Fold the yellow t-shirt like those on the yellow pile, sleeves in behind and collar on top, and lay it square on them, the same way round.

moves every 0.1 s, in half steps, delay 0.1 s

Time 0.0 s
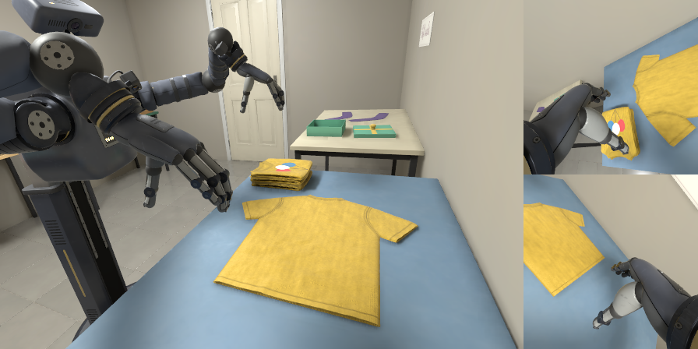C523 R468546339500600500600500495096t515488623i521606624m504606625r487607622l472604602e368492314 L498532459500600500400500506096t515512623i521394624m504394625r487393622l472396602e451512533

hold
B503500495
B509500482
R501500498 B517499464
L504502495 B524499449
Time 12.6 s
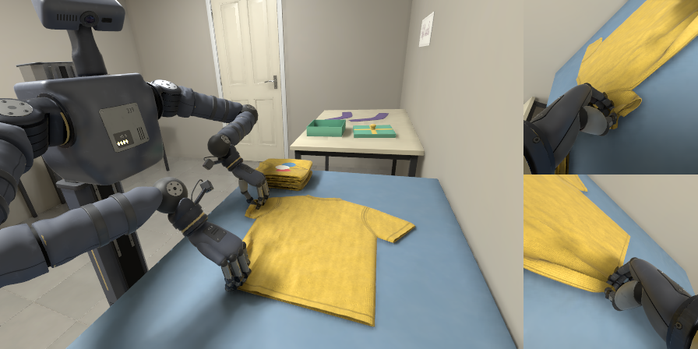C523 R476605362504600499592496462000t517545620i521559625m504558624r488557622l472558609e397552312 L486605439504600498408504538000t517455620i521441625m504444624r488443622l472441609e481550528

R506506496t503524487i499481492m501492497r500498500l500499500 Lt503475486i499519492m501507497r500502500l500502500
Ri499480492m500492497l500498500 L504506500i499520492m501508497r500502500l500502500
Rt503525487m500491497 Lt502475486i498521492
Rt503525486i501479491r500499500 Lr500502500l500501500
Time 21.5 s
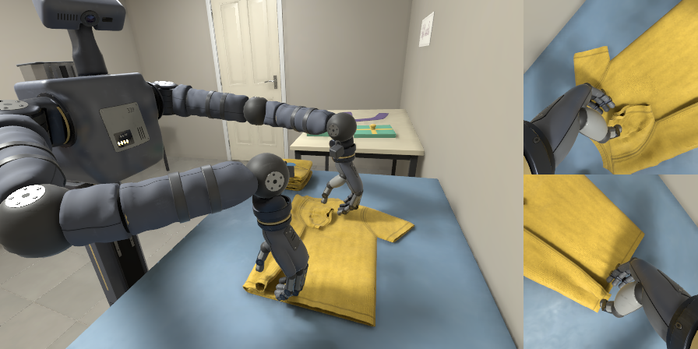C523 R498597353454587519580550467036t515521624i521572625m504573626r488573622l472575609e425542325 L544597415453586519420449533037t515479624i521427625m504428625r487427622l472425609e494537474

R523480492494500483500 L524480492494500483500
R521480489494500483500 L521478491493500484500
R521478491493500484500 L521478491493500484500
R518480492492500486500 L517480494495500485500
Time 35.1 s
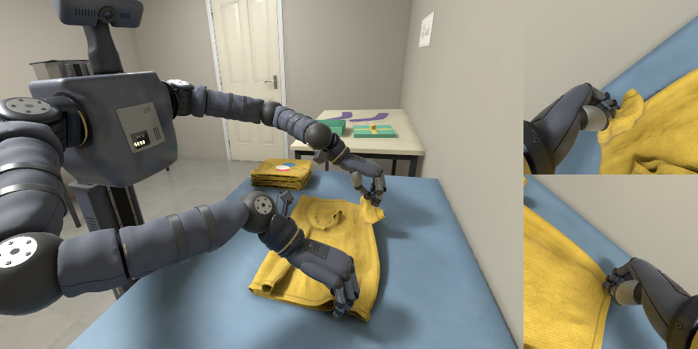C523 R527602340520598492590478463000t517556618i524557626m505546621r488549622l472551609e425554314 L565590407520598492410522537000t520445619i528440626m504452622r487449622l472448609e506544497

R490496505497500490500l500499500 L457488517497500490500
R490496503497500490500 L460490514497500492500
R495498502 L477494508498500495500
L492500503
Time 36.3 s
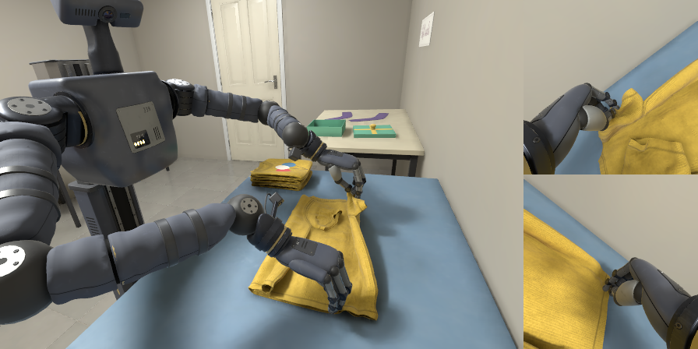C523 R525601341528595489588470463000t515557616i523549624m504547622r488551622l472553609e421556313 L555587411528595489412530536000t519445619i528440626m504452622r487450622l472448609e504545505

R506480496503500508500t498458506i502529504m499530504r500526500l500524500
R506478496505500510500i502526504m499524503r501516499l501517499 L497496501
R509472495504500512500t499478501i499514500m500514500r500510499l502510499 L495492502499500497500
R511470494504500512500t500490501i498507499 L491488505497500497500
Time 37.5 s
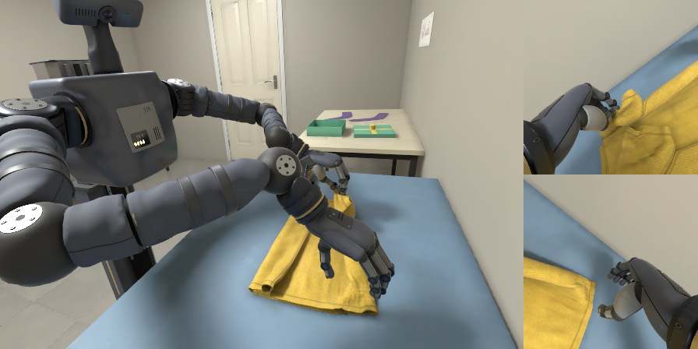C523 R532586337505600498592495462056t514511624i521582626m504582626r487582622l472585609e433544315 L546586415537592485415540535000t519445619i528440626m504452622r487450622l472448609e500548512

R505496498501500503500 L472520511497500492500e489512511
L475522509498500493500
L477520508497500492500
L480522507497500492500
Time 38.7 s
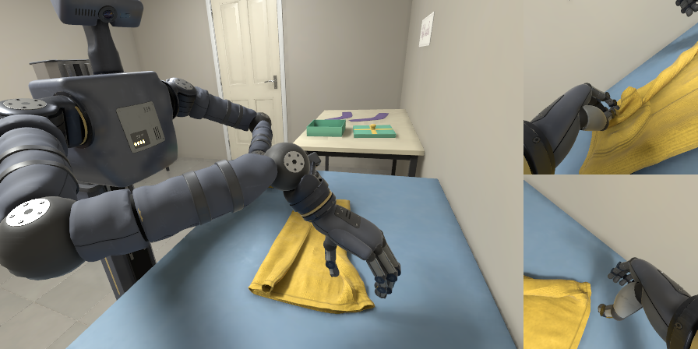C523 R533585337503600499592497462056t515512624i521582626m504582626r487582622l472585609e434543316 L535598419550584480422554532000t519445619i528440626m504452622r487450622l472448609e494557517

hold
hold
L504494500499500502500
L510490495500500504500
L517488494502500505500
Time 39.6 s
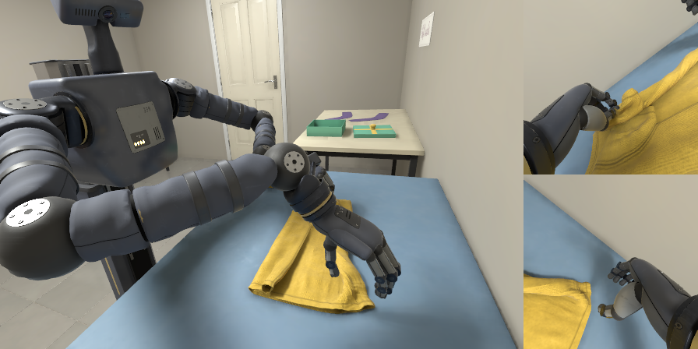C523 R533585337503600499592497462056t515512624i521582626m504582626r487582622l472585609e434543316 L539595418545587482419549533000t519445619i528440626m504452622r487450622l472448609e497554516

L532482489505500510500
L535482488505500510500
L537484487505500510500
L537486487504500512500
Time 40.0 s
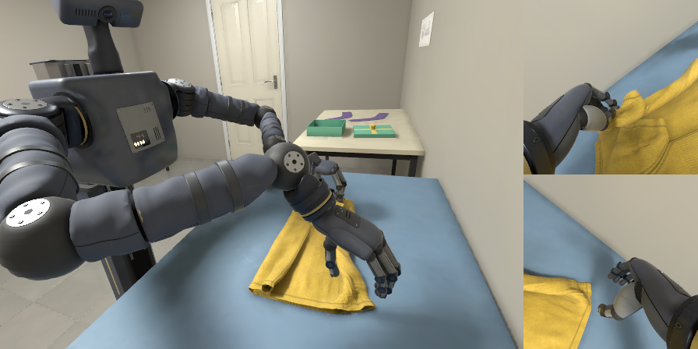C523 R533585337503600499592497462056t515512624i521582626m504582626r487582622l472585609e434543316 L546591415538591485415541535000t519445619i528440626m504452622r487450622l472448609e500550512

L537490487504500512500
L537492487505500510500e516478476
L537494487505500510500
L535496488505500510500
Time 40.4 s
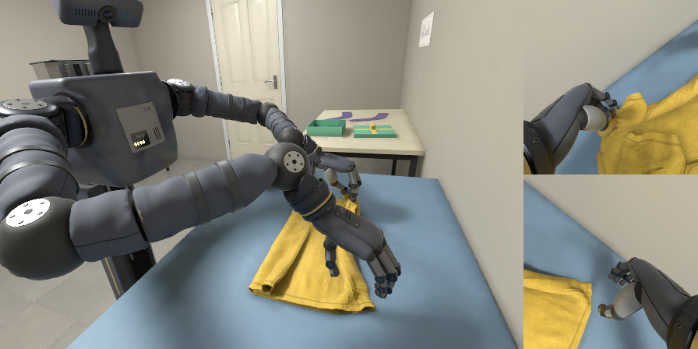C523 R533585337503600499592497462056t515512624i521582626m504582626r487582622l472585609e434543316 L554589412529595488412532536000t519445619i528440626m504452622r487450622l472448609e503546507

L530498488503500510500
L528500489503500508500
L524502492504500506500
L520502493502500505500
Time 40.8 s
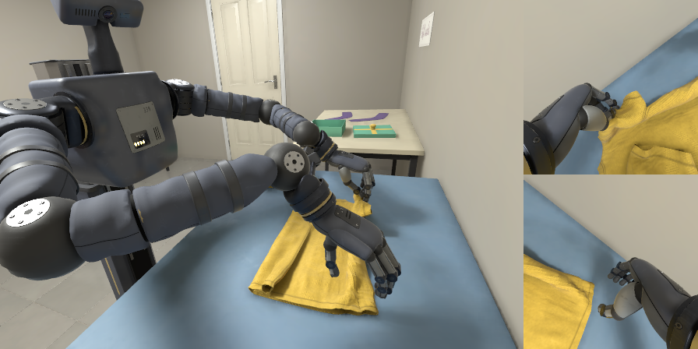C523 R533585337503600499592497462056t515512624i521582626m504582626r487582622l472585609e434543316 L561589410522597491410524537000t519445619i528440626m504452622r487450622l472448609e505543501

L516500493500500504500
L508498497
hold
hold
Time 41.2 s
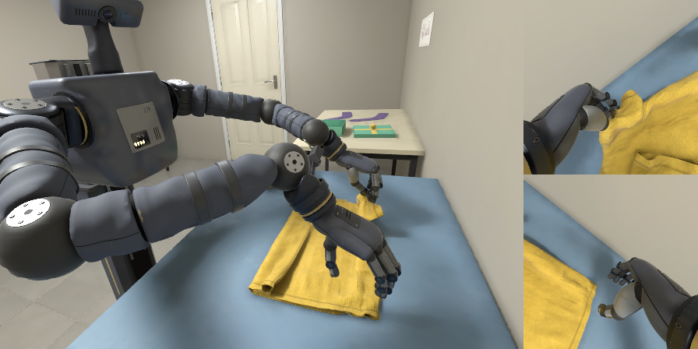C523 R533585337503600499592497462056t515512624i521582626m504582626r487582622l472585609e434543316 L564589408519598492410520537000t519445619i528440626m504452622r487450622l472448609e506543498

hold
hold
R501506503t500505500i500495500m500494500r500495500l500494500
R504514506
R505522509t500505500i500495500e505500504
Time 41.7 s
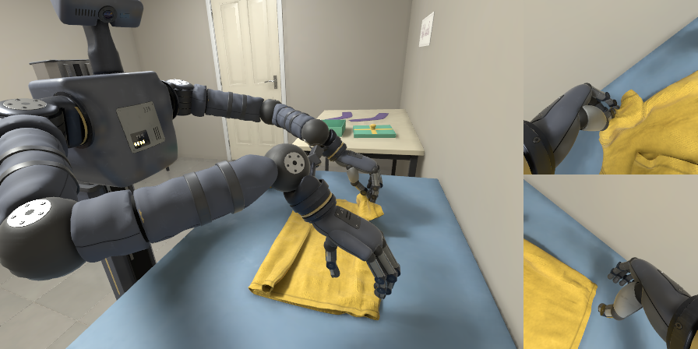C523 R534586337503600499592497462051t515514624i521580626m504579626r487580622l472581609e434543316 L564589408519598492410521537000t519445619i528440626m504452622r487450622l472448609e506543499

R507526509t500504500r500498500e506504507
R507528509t501511499i500495499m500497499 L500500500
R506534511t500501500i500499500m500500499
R505536509t500498500m500501500
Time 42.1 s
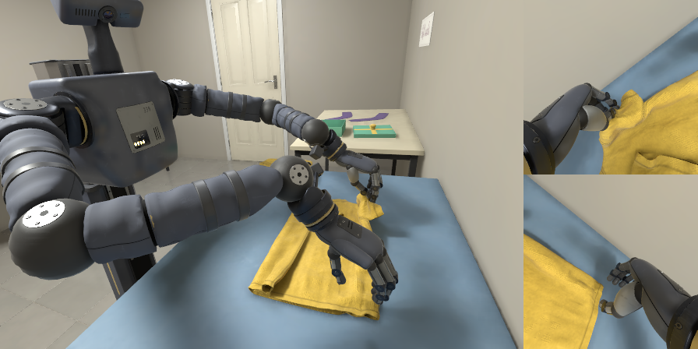C523 R535592339503600499592497462038t515522624i521575625m504575625r487577622l472579609e436545318 L564589408519598492410521537000t519445619i528440626m504452622r487450622l472448609e506543499

R504536506
R503534503
R501530503
R499524502
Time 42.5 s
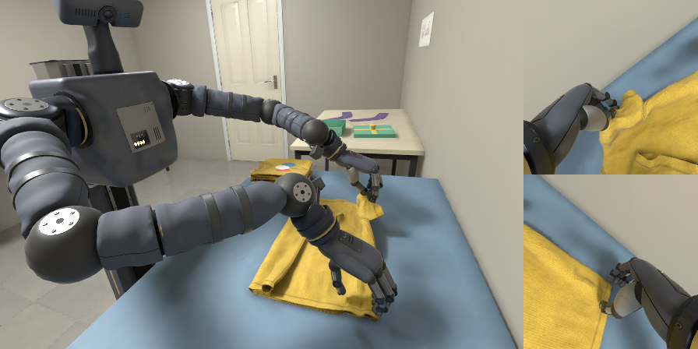C523 R536600340503600499592497462043t515518624i521576626m504576625r487577622l472579609e436549320 L564589408519598492410521537000t519445619i528440626m504452622r487450622l472448609e506543499

R499518502
R500510500
hold
hold
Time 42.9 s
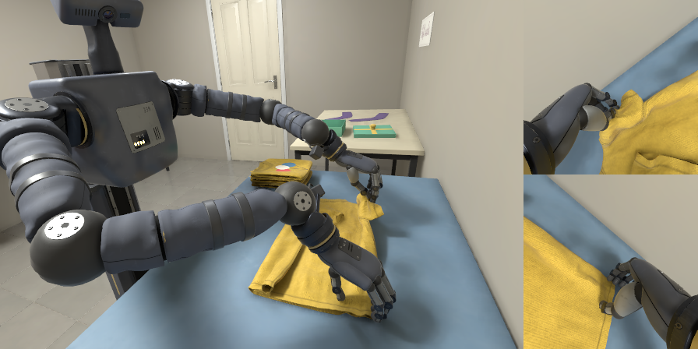C523 R536603341503600499592497462043t515518624i521576626m504576625r487577622l472579609e436551321 L564589408519598492410521537000t519445619i528440626m504452622r487450622l472448609e506543499

hold
R500504500
R500510500
R499512502
R499510502
R500510500
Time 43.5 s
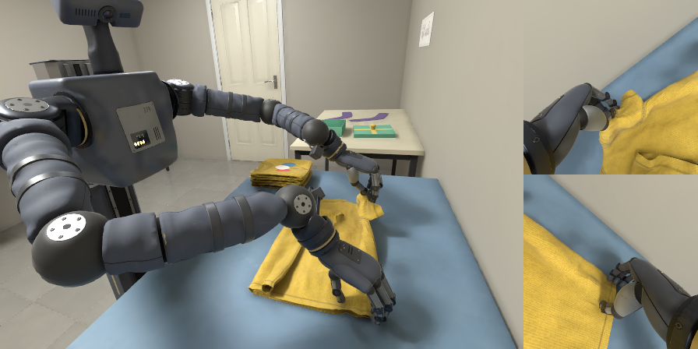C523 R536605340503600499592497462043t515518624i521576626m504576625r487577622l472579609e436551321 L564589408519598492410521537000t519445619i528440626m504452622r487450622l472448609e506543498

R500508500
Rt501499501
hold
hold
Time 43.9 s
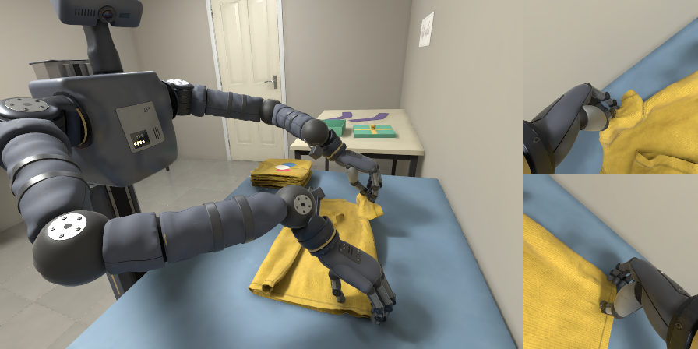C523 R536605341503600499592497462043t514518624i521576626m504576625r487577622l472579609e436552321 L564589408519598492410521537000t519445619i528440626m504452622r487450622l472448609e506543498

Rt501499500
hold
Rt501498500
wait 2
R497508501
R496508500
R495508502t501502500i500498500m500499500r500493500l500493500
R493508502t501509499i500495499m500497499
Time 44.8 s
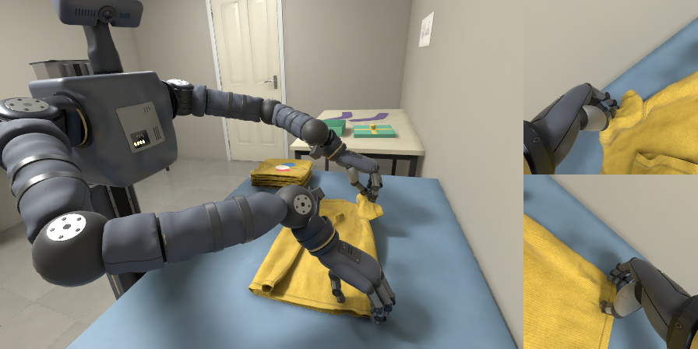C523 R536605341503600499592497462042t515518624i521576626m504576625r487577622l472579609e436552321 L564589408519598492410521537000t519445619i528440626m504452622r487450622l472448609e506543499

R493508502t501515498i500491499m500495499
R495508502t502516497i500491498m500495499r500497500l500497500
R496508500t501513497i500492499m500495499r500497500l500497500
R496506500t501508498i500494499m500495499r500496500l500496500
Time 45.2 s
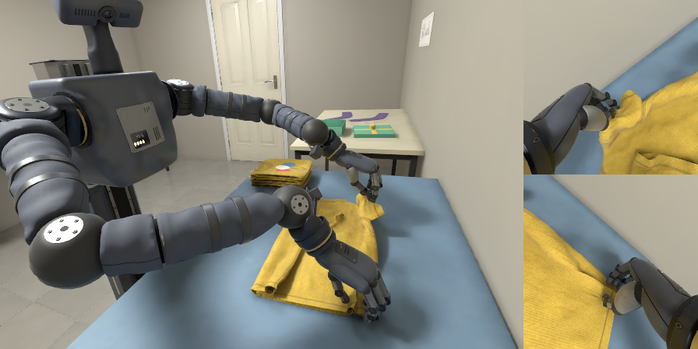C523 R535605341503600499592497462020t516533622i521566624m504571624r487569622l472571609e436552321 L564589408519598492410521537000t519445619i528440626m504452622r487450622l472448609e506543499

R495506502t500505499i500495500m500495500r500496500l500496500
R493506502r500496500l500496500
R493506502t500504499i500496499m500496500r500496500l501496500
R493508502r500496500l501496500
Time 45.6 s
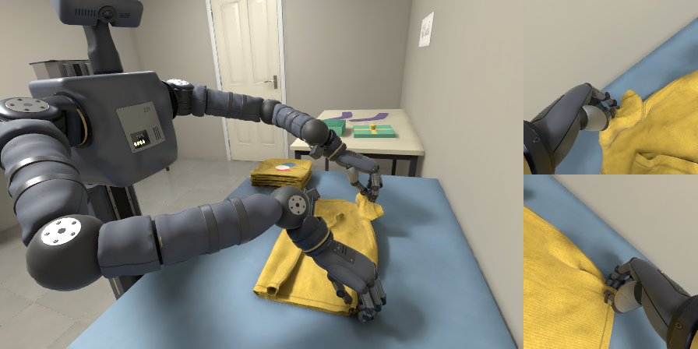C523 R534606342504600499592496462010t516539621i521562624m504566624r487564622l472566609e435552320 L564589408519598492410521537000t519445619i528440626m504452622r487450622l472448609e506543499

Rt500504499i500496499m500497500
R493508502l500498500
R493508502t501504500i499496500m500498501r500499500
R493508502t501504499r500498500l500499500
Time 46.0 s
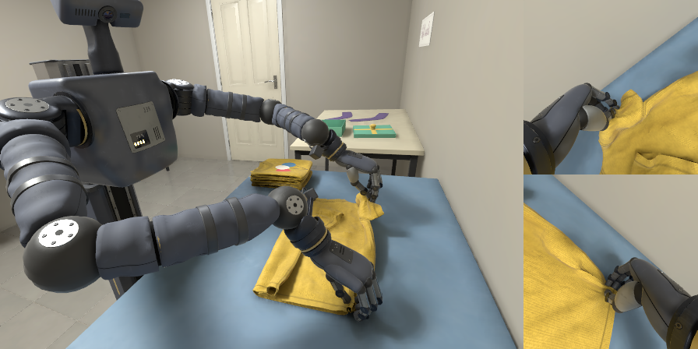C523 R533606342504600498592496462005t515541620i521560623m504563623r487561622l473563609e434553320 L564589408519598492410521537000t519445619i528440626m504452622r487450622l472448609e506543499

R493510502t501505499i500496499m500498500l500498500
R493510502t501506499i500494499m500497500r500497500l500497500
R493510502
R493510502t501506498r500498500l500498500
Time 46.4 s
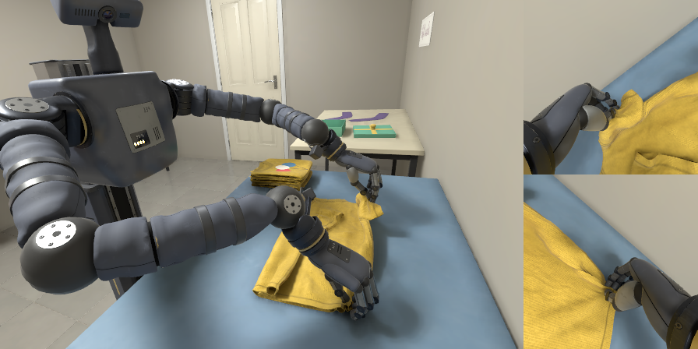C523 R532606342504600498592496462002t515542621i521559624m504561624r487559622l473560609e434553319 L564589408519598492410521537000t519445619i528440626m504452622r487450622l472448609e506543499

R493510502t501507498i500493498m500497500r500498500l500498500
R494510500r500498500l500498500
R494510500m500497500
R493510502t501508497i499492498m500496499r500498500l500498500
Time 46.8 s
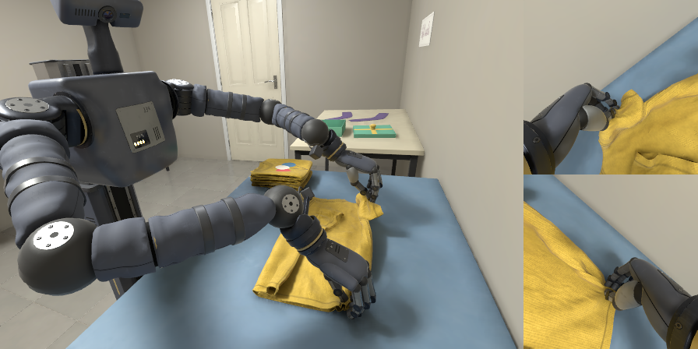C523 R532606343504600498592496462001t516543622i521559625m504559624r487556622l472558609e433553319 L564589408519598492410521537000t519445619i528440626m504452622r487450622l472448609e506543498

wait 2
Ri500491497r500499500l500499500
hold
Rm500496499
Rt501509496
hold
Rr500499500
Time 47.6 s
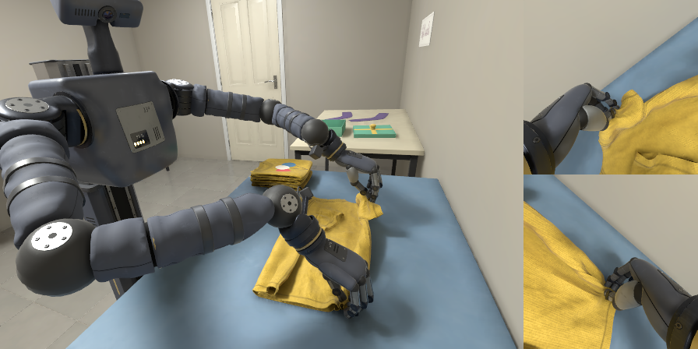C523 R531605343504600499592496462001t516542622i521558625m504558624r487554622l472556609e433553319 L564589408519598492410521537000t519445619i528440626m504452622r487450622l472448609e506543498

hold
R496510500500498500500 L498500499
R496508500499498497500 L495498502499500497500
R496506499498500495500 L490498505500500496500
R494504498496500494500 L487498506500500496500
R494502498497500492500 L484498507498500495500
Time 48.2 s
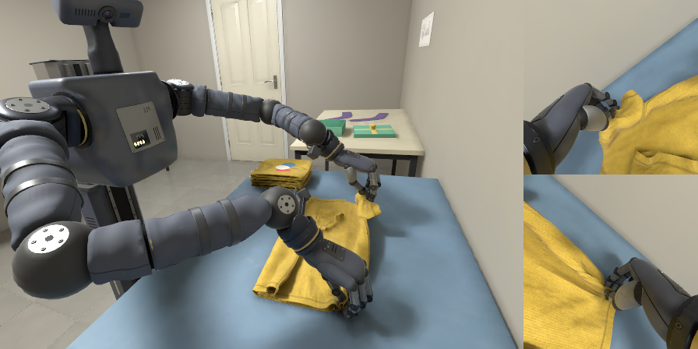C523 R531605343507600498592493463001t516542622i521558625m504557624r487553622l472556609e432553318 L563588409521597491410523537000t519445619i528440626m504452622r487450622l472448609e506543500

R494498498495500490500 L482498508496500494500
R494496498494500487500 L479498509496500494500e495500519
R496494499495500485500 L479500509498500493500
R494492500493500484500 L479502511499500491500
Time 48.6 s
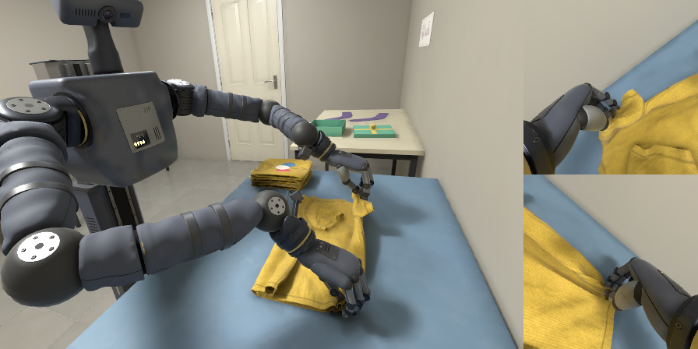C523 R530605342515599494592484463000t516542622i521557625m504557624r487553622l472556609e429555317 L559588411525596489411527536000t519445619i528440626m504452622r487450622l472448609e505544504

R492492499494500483500 L474504511497500490500
R492492499494500483500 L473506513495500491500
R491492501494500483500 L472508511495500491500
R491492501492500482500 L474510511497500490500
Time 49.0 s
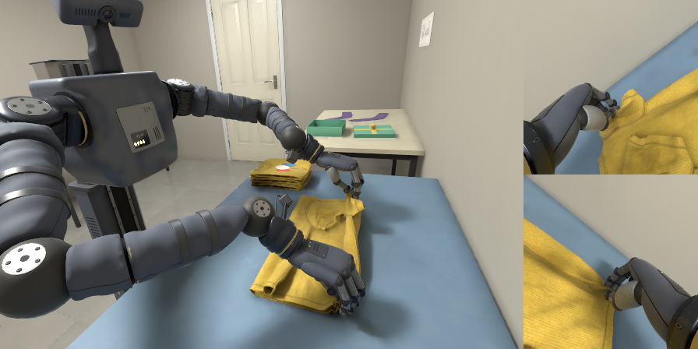C523 R529603342527596489589471464000t516542622i521557625m504557624r487553622l472556609e424557315 L554589413532594487413534536000t519445619i528440626m504452622r487450622l472448609e503546508

R491496501492500482500 L474512511497500490500
R489496500494500483500 L474514511497500492500
R488498502494500483500e482512497 L479514511497500492500
R488500502494500483500t501509497e484512498 L479516509497500490500
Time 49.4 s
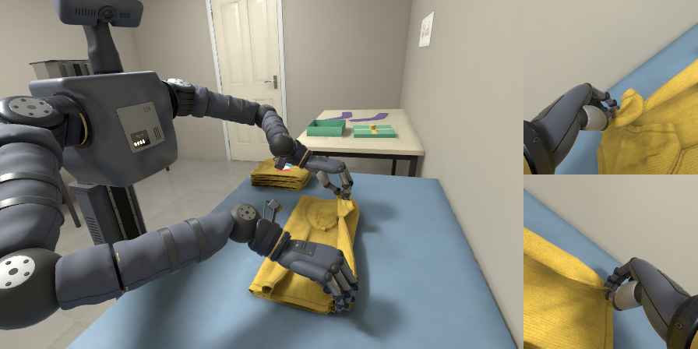C523 R528601342540590484584457466000t516542622i521557625m504557624r487553622l472556609e419561315 L549591416538591484416541535000t519445619i528440626m504452622r487450622l472448609e500550512

R488502502493500484500 L480518507497500490500
R488504502494500487500 L484516509497500492500e491508512
R490502503494500487500l500499500 L484516507496500494500
R492504503494500487500 L487514506496500494500
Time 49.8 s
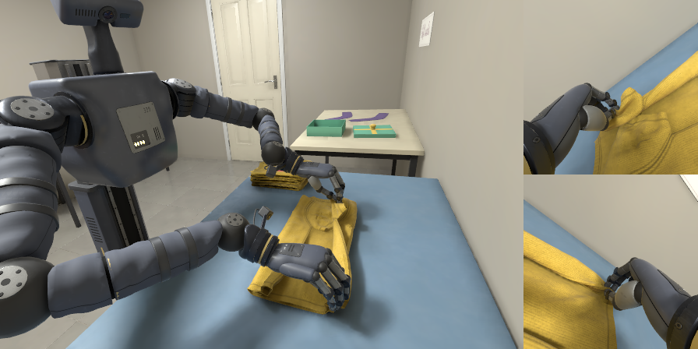C523 R526601342550584480578446469000t516543622i521557625m504557624r487553622l472556609e415564314 L545594417544588482419548534000t519445619i528440626m504452622r487450622l472448609e497553515

R493504502496500488500 L488514504498500495500
R495504502497500490500 L490512503498500495500
R496504500497500492500 L492510503500500496500
L495508502
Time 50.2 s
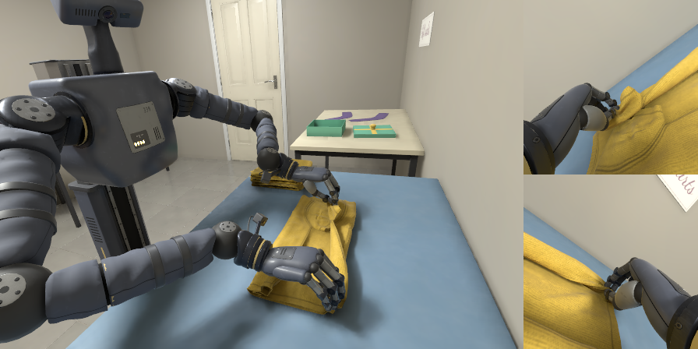C523 R524602343557579477573438471000t516543622i521557625m504557624r487553622l472555609e413567315 L542597418548586480421552532000t519445619i528440626m504452622r487450622l472448609e496555516

hold
R500500500 L500500500498500499500
L500500500
hold
